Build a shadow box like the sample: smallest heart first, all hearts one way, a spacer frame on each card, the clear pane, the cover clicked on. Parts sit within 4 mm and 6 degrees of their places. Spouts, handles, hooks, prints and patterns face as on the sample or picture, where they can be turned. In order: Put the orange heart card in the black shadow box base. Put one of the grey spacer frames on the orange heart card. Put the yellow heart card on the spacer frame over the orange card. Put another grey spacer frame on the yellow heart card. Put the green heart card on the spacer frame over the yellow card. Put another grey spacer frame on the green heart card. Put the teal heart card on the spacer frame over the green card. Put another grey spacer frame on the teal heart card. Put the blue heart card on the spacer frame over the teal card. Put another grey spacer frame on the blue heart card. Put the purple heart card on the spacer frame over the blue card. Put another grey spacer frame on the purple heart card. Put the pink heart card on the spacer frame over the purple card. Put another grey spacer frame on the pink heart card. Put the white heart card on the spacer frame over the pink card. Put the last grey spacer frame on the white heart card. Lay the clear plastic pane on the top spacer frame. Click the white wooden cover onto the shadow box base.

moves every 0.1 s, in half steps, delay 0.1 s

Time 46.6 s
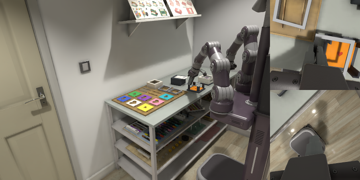C521 R693633623498600510598500522000e693531565 L609637616477595522572501570008e623550542

L502498497
hold
hold
L508498505
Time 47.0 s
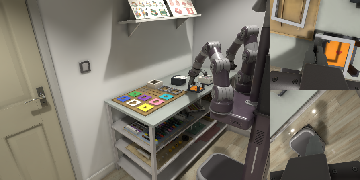C521 R693633623498600510598500522000e693531565 L610637616477595523572501570008e623549542

L519500514503498499500
L533504526
L542508531503498499500
L535512527
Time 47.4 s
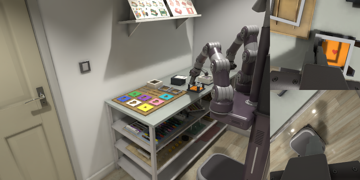C521 R693633623498600510598500522000e693531565 L614637619477595523571500570008e625551544

L521520516
L507524504503500499500
L501528498
L499534497
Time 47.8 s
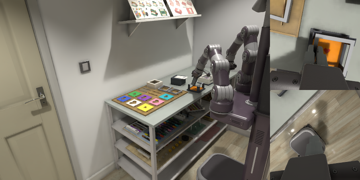C521 R693633623498600510598500522000e693531564 L619642623477594524571499571008e627556549

L499540497
L499538497
L499530497
L501518498
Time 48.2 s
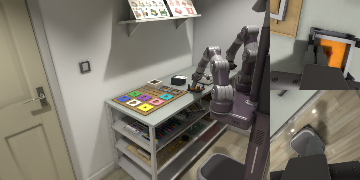C521 R693633623498600510598500522000e693531565 L619649623477594524571499571008e627559551

L501508498
L499502497
L499500497
hold
